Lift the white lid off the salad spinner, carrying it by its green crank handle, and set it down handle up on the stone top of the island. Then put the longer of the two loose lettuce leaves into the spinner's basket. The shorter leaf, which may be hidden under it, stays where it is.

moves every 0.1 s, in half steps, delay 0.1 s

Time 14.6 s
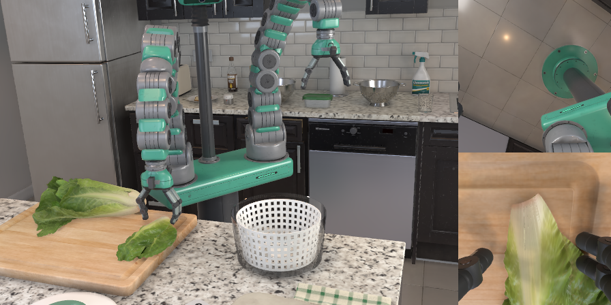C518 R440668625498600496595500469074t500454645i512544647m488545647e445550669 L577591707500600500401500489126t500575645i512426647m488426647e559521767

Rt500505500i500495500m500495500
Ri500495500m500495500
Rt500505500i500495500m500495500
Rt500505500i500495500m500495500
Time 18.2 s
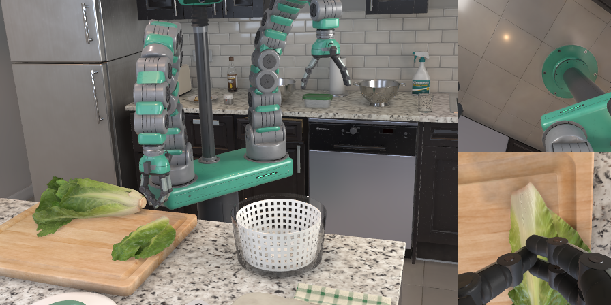C518 R439653623498600495590500457000t500493644i512501645m488501645e448543675 L577591707500600500401500489126t500575645i512426647m488426647e559521767

R496432491500504500500
R497452493500504500500t500504499i500498499m500498499
R499472496t500500501i500501500m500501500
R498488498
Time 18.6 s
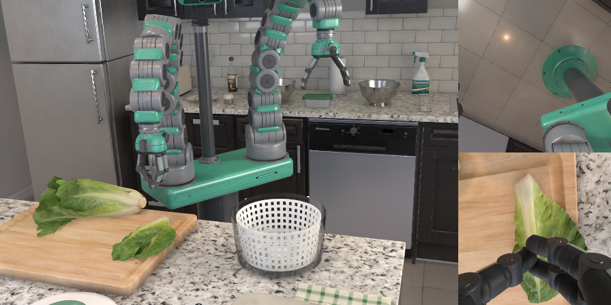C518 R439638621497600495589500455000t500493644i512501645m488501645e447537679 L577591707500600500401500489126t500575645i512426647m488426647e559521767

hold
Rt500501499i500499500m500499500
hold
Rt500500499i500499500m500499500
R502506502t500489502i500511502m500511502
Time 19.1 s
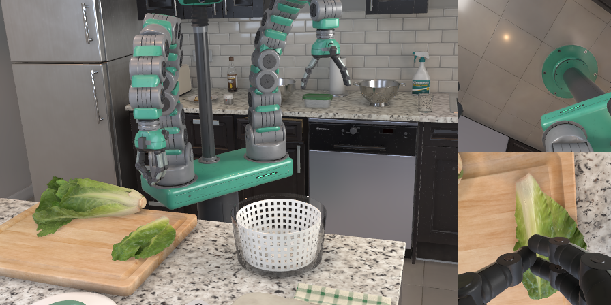C518 R438636620497600495589500455000t500493644i512502646m488503646e447537679 L577591707500600500401500489126t500575645i512426647m488426647e559521767

R503512507500498500500t500470503i500531503m500527503
R503524515500494500500t500462502i500545501m500541502
R504538523500492500500t500465499i500535500m500540499e507512505
R506550530500492500500i500525498
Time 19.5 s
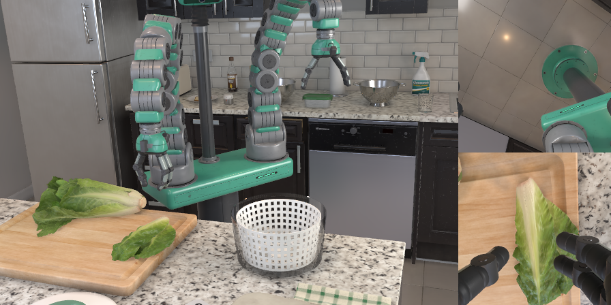C518 R439640623498600495590500457055t500462648i512535649m488532649e447537680 L577591707500600500401500489126t500575645i512426647m488426647e559521767

R507556534500490500500i500512498
R508552530500490500500
R507542526500492500500
R505528517500496500500
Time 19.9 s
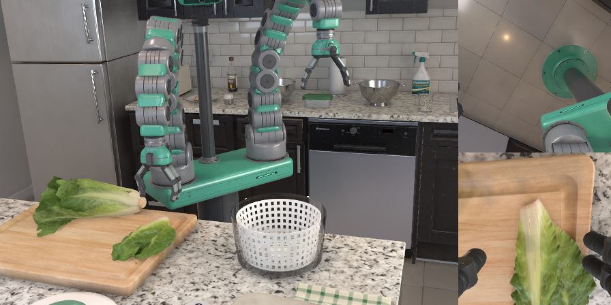C518 R441652629498600495593500464087t500447645i512552647m488551647e448541681 L577591707500600500401500489126t500575645i512426647m488426647e559521767

R502516513
R501506506500498500500
R500502500
hold
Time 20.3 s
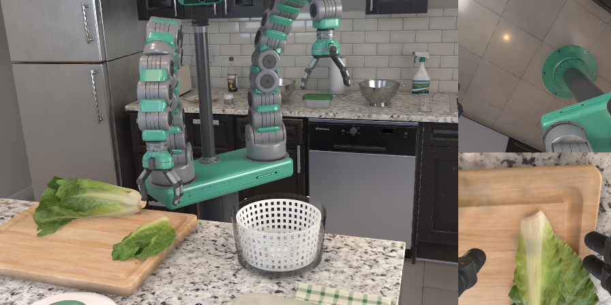C518 R441655632498600495594500465088t500447645i512552647m488552647e448543682 L577591707500600500401500489126t500575645i512426647m488426647e559521767

hold
R499506496t500506500i500498500m500497500
R496514489500500498500t500512500i500492500m500492500
R492528480503500496500t500514500i500489500m500488500
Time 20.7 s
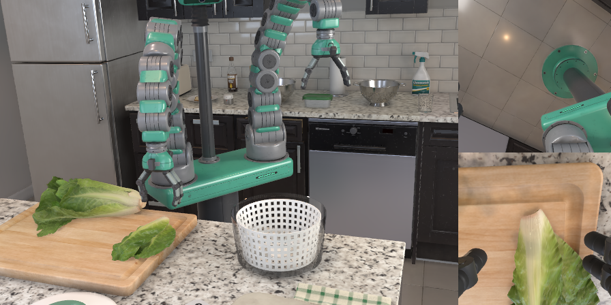C518 R441656631498600495594500466084t500450645i512551647m488551647e448543681 L577591707500600500401500489126t500575645i512426647m488426647e559521767

R491542472503500496500t500508500i500489500m500488500
R491548472501500496500t500504500i500488500m500488500
R491546476t500502500i500488500m500488500
R495536485500500498500t500507500i500488500m500488500
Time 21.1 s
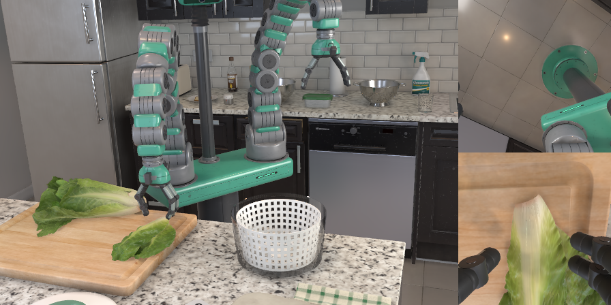C518 R439665625501600496594498466060t500460646i512538647m488536647e443548671 L577591707500600500401500489126t500575645i512426647m488426647e559521767

R497524493t500512500i500488500m500488500
R498510498t500512500i500489500m500493500
Rt500512500i500494500m500495500
Rt500505500i500496500m500495500
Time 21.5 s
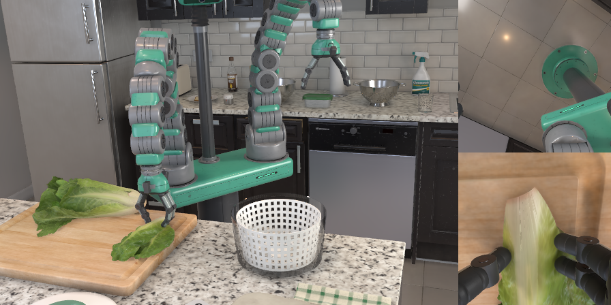C518 R438670624502600497594497466036t500472646i512524647m488525647e441552666 L577591707500600500401500489126t500575645i512426647m488426647e559521767

Ri500499500m500499500
Rt500504499i500495499m500495499
Rt500509497i500492498m500493498
Rt500511496i500490497m500491497
Rt500510497m500492498
